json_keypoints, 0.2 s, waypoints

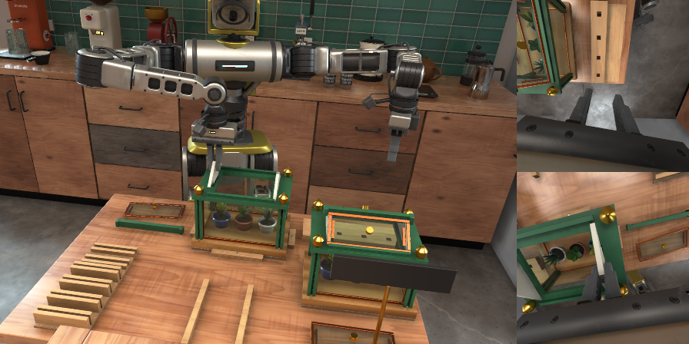R 340 -70 217, 0 1 -100, -27 -96 0, 8. L 420 391 282, 0 0 -100, -89 45 0, 35. Base. Camera 1378 -117 735, -88 14 -46, 14 99 5
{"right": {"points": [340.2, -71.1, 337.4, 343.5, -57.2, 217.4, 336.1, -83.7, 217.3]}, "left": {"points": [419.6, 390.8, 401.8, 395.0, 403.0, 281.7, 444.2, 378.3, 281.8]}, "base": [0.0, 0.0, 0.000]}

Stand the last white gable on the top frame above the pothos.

{"right": {"points": [340.2, -71.1, 333.4, 342.5, -60.8, 213.4, 337.1, -80.1, 213.3]}, "left": {"points": [419.3, 390.9, 401.9, 394.6, 403.1, 281.8, 443.9, 378.4, 281.9]}, "base": [0.0, 0.1, 0.000]}
